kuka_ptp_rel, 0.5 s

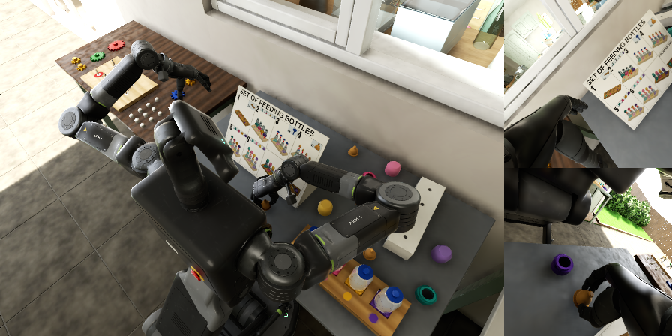R joints 86 22 -106 114 104 -48 -50, 248 37 43, 0 0 -100, -65 76 0, 23, tips 15 28 124, 24 66 125, 6 66 125, -10 40 61, -21 40 55. L joints 100 103 -70 118 104 -77 -2, 330 434 293, 0 -1 -100, -94 34 0, 96, tips 15 12 123, 21 -106 124, 4 -106 125, -13 -107 122, -28 -104 102. Torso joints 275. Base. Camera -105 -338 974, 38 45 -81, 67 -74 -10

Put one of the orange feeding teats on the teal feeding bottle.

R: PTP_REL {A1 8.83, A2 19.07, A3 6.90, A4 11.92, A5 15.33, A6 -16.01, A7 -15.44}
R: GRIP(7.9)
R: SET_thumb({thumb_x 0.3, thumb_y 0.4, thumb_z 0.0})
R: SET_index({index_x 0.0, index_y 0.2, index_z -0.1})
R: SET_ring({ring_x -0.9, ring_y 1.6, ring_z -1.9})
R: SET_little({little_x -0.1, little_y 1.0, little_z -0.7})
L: PTP_REL {A1 0.05, A2 0.00, A3 0.07, A4 -0.14, A5 0.09, A6 -0.10, A7 -0.11}
